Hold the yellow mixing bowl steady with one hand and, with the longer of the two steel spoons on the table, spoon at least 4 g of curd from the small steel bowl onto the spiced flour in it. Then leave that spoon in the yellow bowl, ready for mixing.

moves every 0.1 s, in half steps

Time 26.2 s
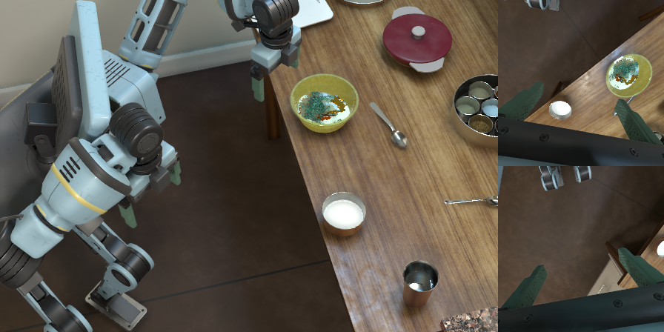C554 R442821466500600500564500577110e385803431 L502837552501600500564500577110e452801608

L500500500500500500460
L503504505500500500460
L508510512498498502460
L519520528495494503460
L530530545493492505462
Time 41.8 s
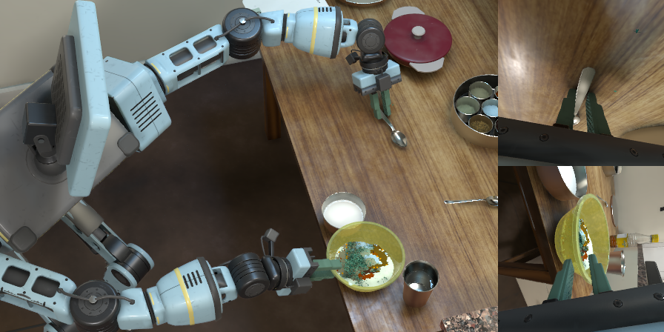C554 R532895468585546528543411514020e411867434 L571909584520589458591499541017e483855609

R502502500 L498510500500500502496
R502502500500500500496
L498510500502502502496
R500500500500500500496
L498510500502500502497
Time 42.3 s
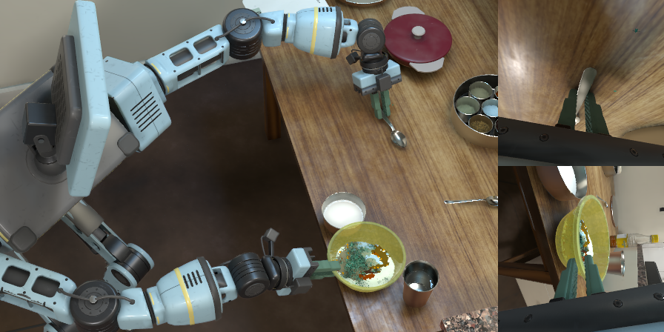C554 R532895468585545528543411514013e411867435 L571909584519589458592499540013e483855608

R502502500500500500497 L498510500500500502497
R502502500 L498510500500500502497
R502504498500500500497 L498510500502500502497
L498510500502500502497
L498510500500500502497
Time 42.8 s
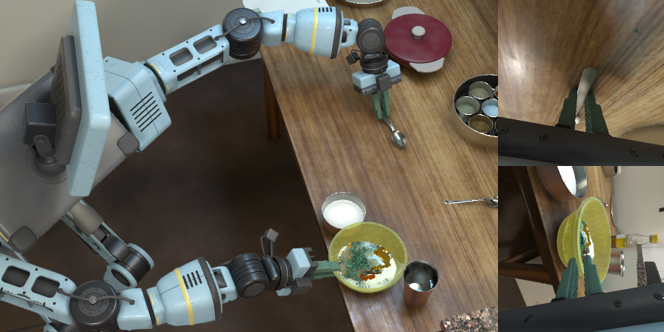C554 R532895468585545528543411514010e411867434 L571909584519589458591499540013e483855608

L498510500500500502497
R502502500 L498510500500500502506
hold
hold
L498498500502500502490
L496482497
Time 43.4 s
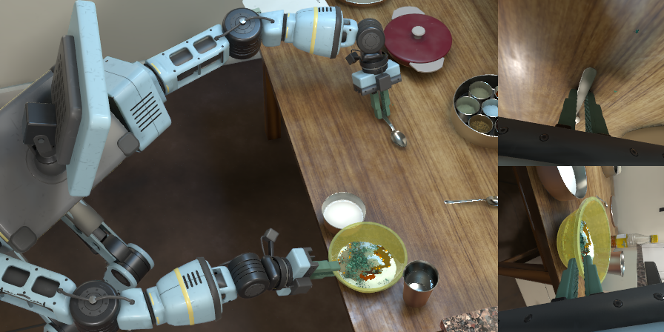C554 R532895468585545528543411514010e411867434 L570909585519589459591499541013e483855608

L497452493502502502500
L494428489504504501500
L485420473508510502500
L474428456514516503500
L467446438520520504500
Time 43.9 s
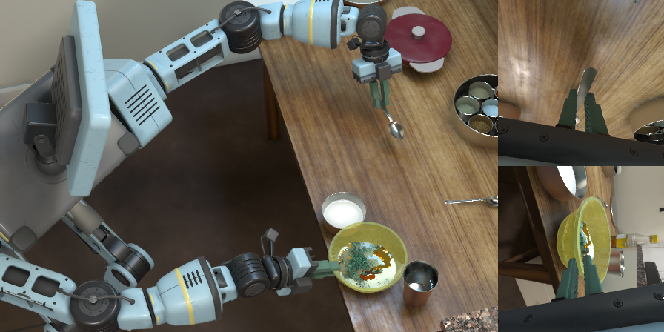C554 R532895468585545528543411514010e411867434 L568893580516591462594499535013e482849608

L463460427522522502500
L460468423522524502500e509484484
L459474420522524504500
L460474416524524505500
L462472415522524502500
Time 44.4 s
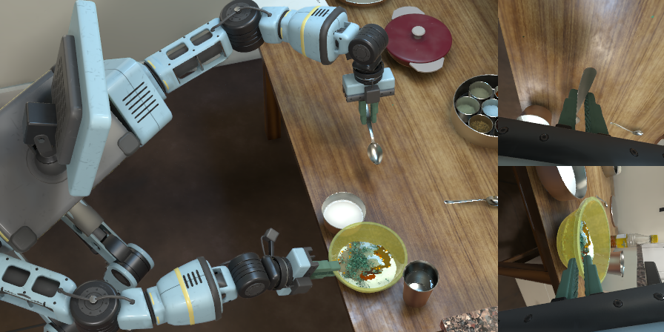C554 R532895468585545528543411514010e411867434 L556882557506598482599496511013e485843603

L465476420520524502500
L469480429518520504500
L478484447514514503500
L486490469508508502500
L495496487
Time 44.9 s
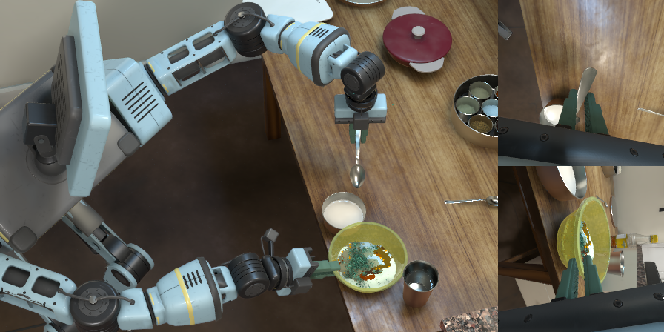C554 R532895468585545528543411514010e411867434 L548878541503600496600497495013e488835592

L499500496500502500500
hold
hold
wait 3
L502502502
hold
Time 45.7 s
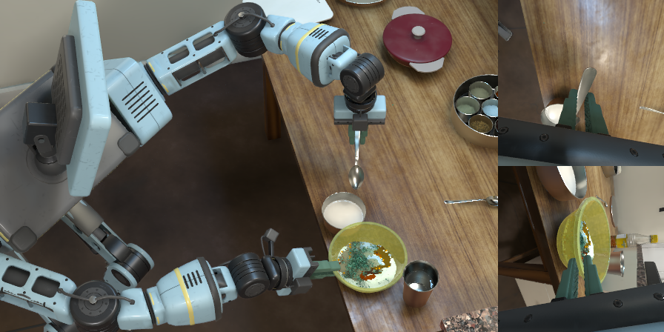C554 R532895468585545528543411514010e411867434 L548878540503600496600497494013e488835592

hold
hold
L496500489504502501500
L491500474506506501500
L483504454512512502500
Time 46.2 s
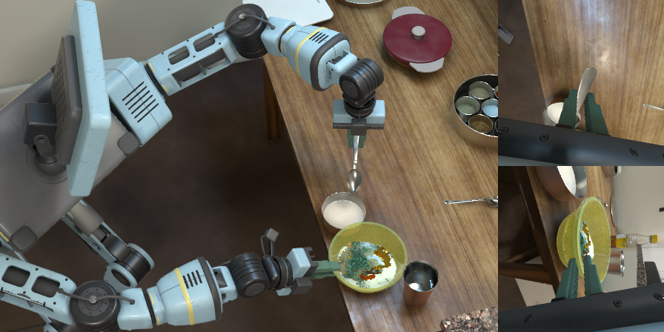C554 R532895468585545528543411514010e411867434 L546878537502600499600498491013e488834590

L477512440514514503500
L482530447512510500500
L491548464508506500500
L496552479
L499546485e509524496
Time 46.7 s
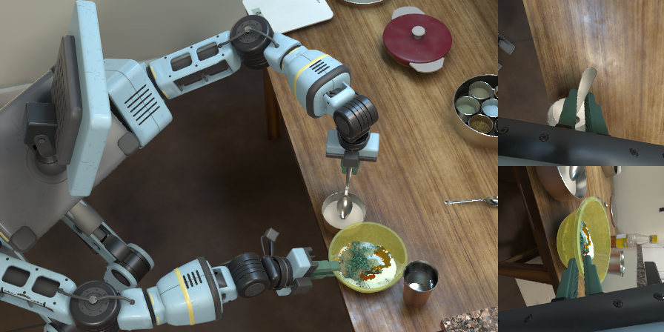C554 R532895468585545528543411514010e411867434 L542888526501600508599500484013e491834581

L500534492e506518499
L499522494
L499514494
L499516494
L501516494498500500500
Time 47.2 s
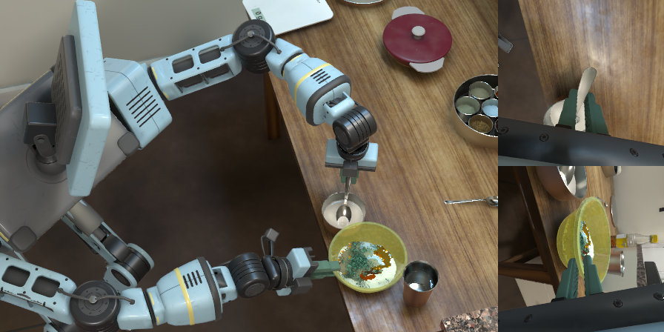C554 R532895468585545528543411514010e411867434 L542894524501600507599500484013e492837580

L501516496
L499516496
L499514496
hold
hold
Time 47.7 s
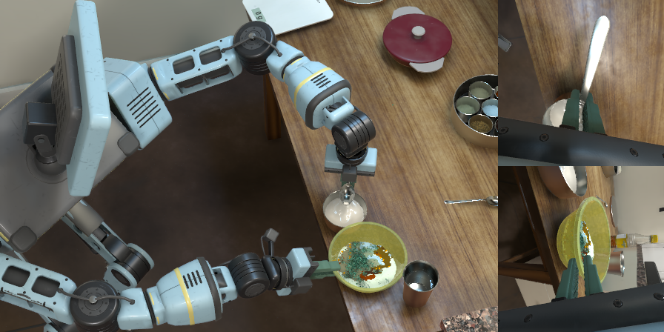C554 R532895468585545528543411514010e411867434 L542897523501600506599500484007e492838580

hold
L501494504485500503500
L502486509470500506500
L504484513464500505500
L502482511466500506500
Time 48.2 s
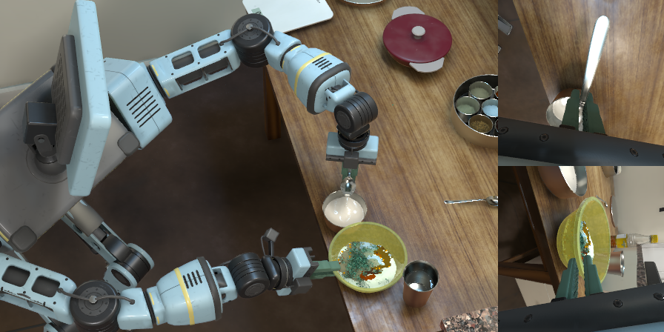C554 R532895468585545528543411514010e411867434 L542894525498599489599500484007e491841588

L502482511466500506500
L504482513466500506500
L502484513473502505500
L502482502481502502500
L510480482487502493500
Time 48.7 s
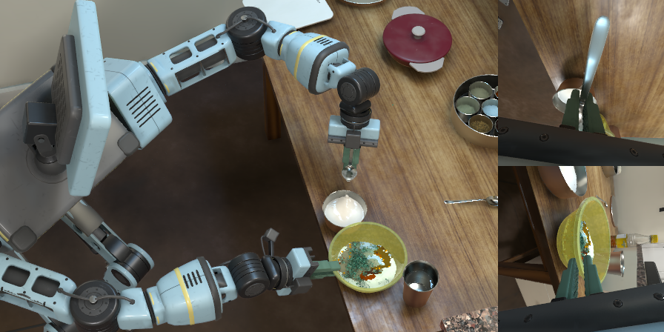C554 R532895468585545528543411514010e411867434 L543889527495592462599499483007e487845598

L520478463491502482500
L524482452500502471500
L525488448507502467500
L522492453513506466500
L517492465515506466500
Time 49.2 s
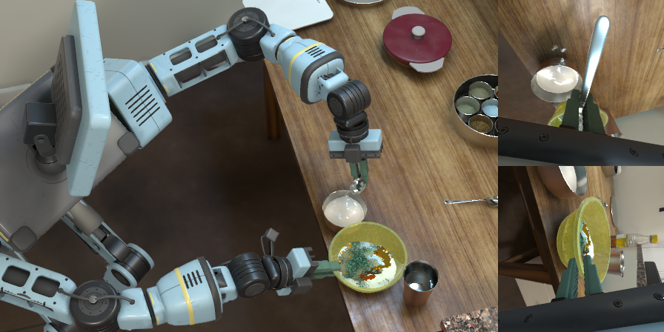C554 R532895468585545528543411514010e411867434 L549885514519592465594473478007e489841594

L514492472515506466500e505490483
L511492476517508467500
L509492477519508467500
L506492479518508469500
L506492479516508469500
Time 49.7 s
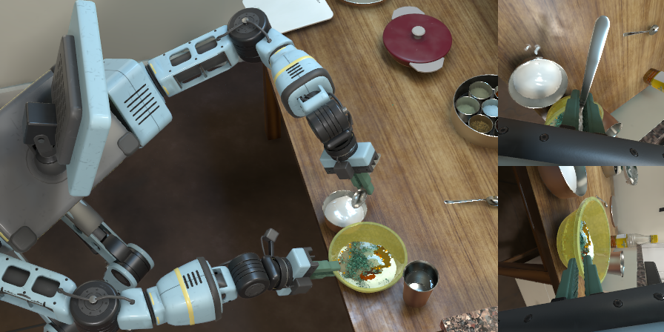C554 R532895468585545528543411514010e411867434 L551882508544587477579450465007e489837589

L504494478516506469500
L503494476519508467500
L501492476519508467500
L500494478516508469500
L498496477516508469500e505496476
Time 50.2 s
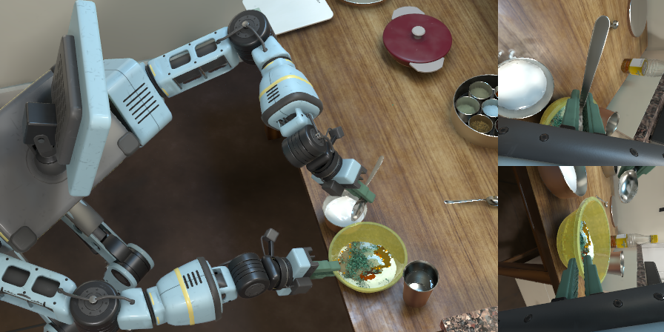C554 R532895468585545528543411514010e411867434 L551881502568572486558436451007e490833584

L497498475516508469500e505496473
L497498475518506469500e506496471
L495498475517506467500
L494500476516508469500
L496500481513506476500
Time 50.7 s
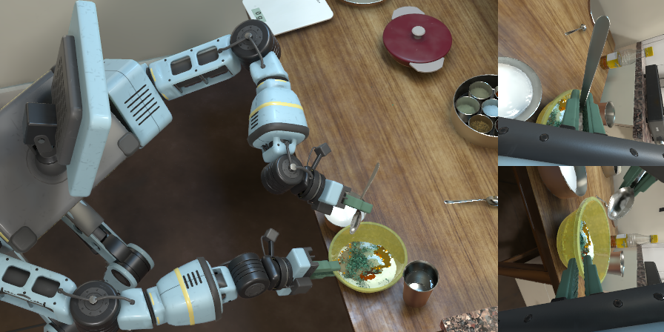C554 R532895468585545528543411514010e411867434 L549881495585551490534431437007e491832576

L496500487509504484500
L497502493506502491500
hold
hold
hold
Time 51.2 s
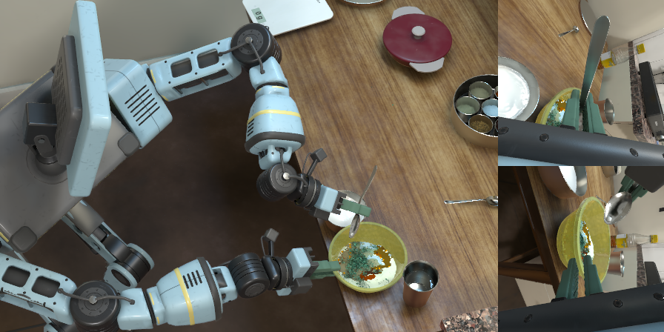C554 R532895468585545528543411514010e411867434 L549881494588547490529431434007e492832573

hold
hold
hold
hold
L502502500501498506500
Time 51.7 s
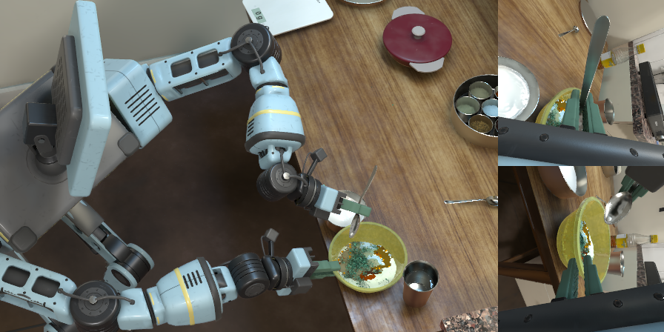C554 R532895468585545528543411514010e411867434 L549881494588547491530431434007e492832573

L502504502499498514500
L501506504499496524500
L500510508498492532500
L498510508499492536500
L496510507499494536500
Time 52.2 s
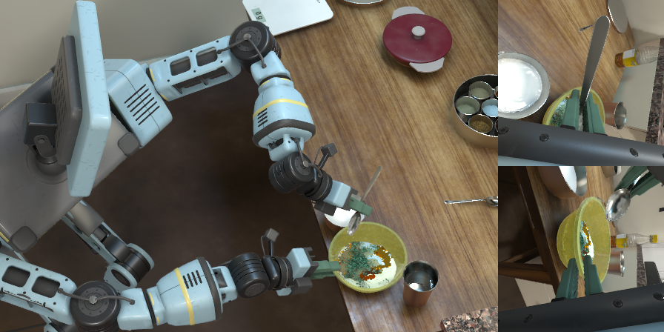C554 R532895468585545528543411514010e411867434 L549883495573568495551441437007e491831573

L495510505499492535500
L495510505497492534500
L495510507497494536500
L492512509499494536500
L490512508499494535500
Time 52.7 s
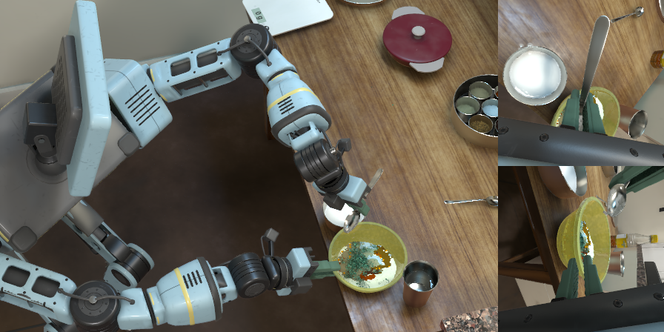C554 R532895468585545528543411514010e411867434 L547885497549587498569459441007e491831571

L488512508499494535500
L488512510499496536500
L485514511499498536500
L479518512499500535500
L476522516501502535500
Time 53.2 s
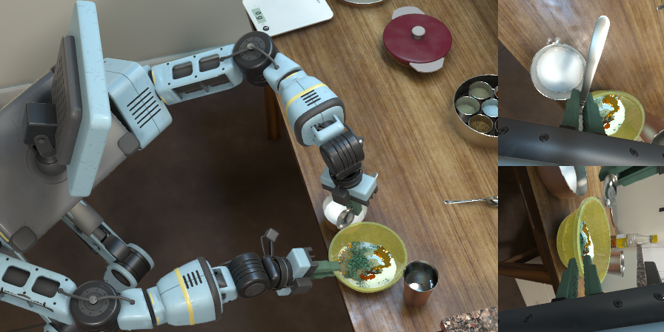C554 R532895468585545528543411514010e411867434 L542889500515599498581487443007e493834568

L474524519501506535500
L471528523502508533500
L475534522500508529500
L483538515500506520500
L491534506500502512500
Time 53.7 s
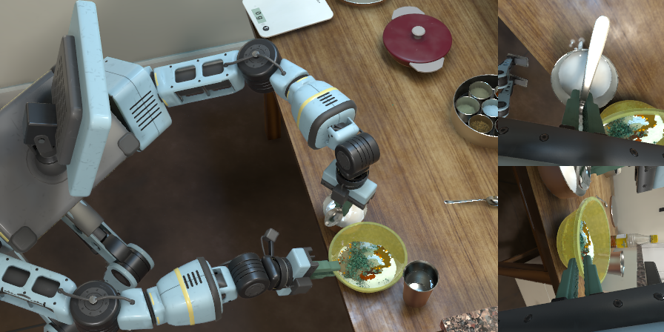C554 R532895468585545528543411514010e411867434 L536898505489599499578508438007e494839567

L496528501501500504500
L500522500
L500518500
L502512500
hold
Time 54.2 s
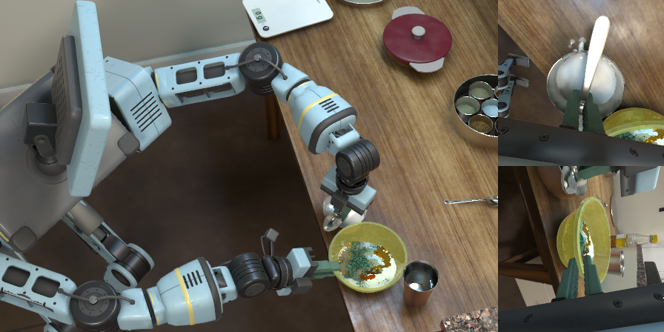C554 R532895468585545528543411514010e411867434 L536902505488599499578509438007e495841567

hold
hold
hold
hold
hold
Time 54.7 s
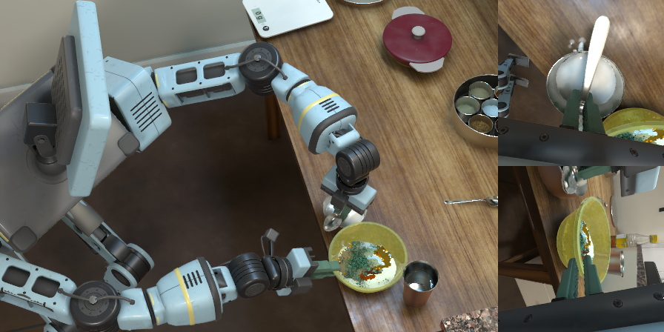C554 R532895468585545528543411514010e411867434 L536902505489599499578509438007e495841567

hold
hold
hold
hold
hold
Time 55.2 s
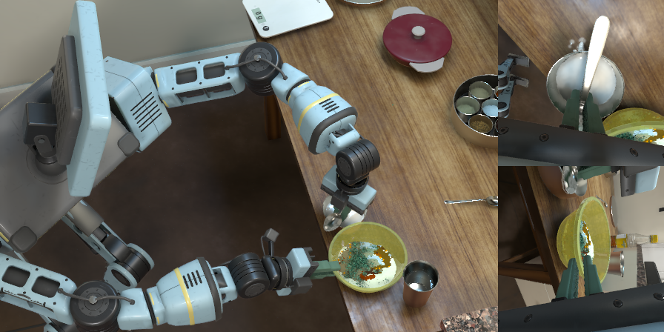C554 R532895468585545528543411514010e411867434 L536902505489599499578509438007e495841567

hold
hold
hold
hold
hold
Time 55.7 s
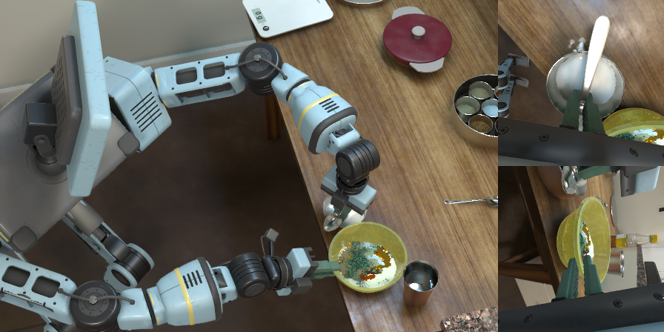C554 R532895468585545528543411514010e411867434 L536902505489599499578509438007e495841567

hold
hold
hold
hold
hold
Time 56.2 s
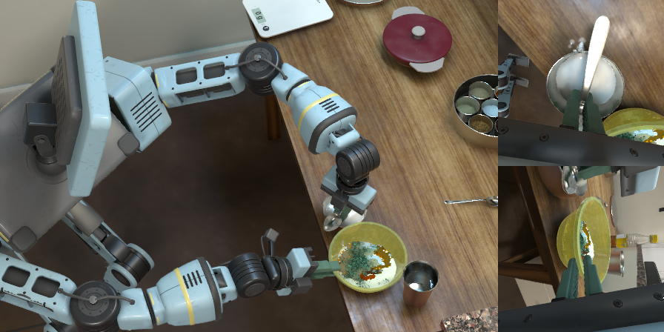C554 R532895468585545528543411514010e411867434 L536902505489599499578509438007e495841567

L500502500
L500504500500500500516
hold
hold
hold
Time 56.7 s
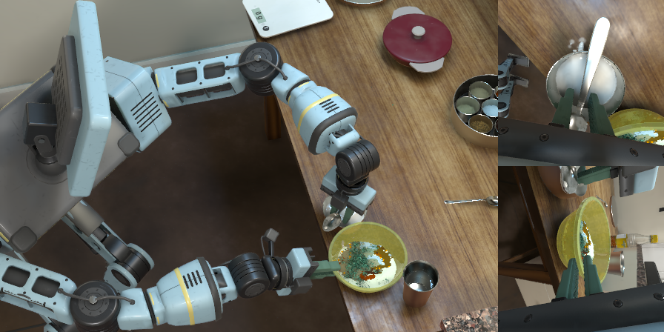C554 R532895468585545528543411514010e411867434 L536903505489599499578509438023e495842567

hold
hold
L502500500
L505500505493500503500
L510496512487498506500
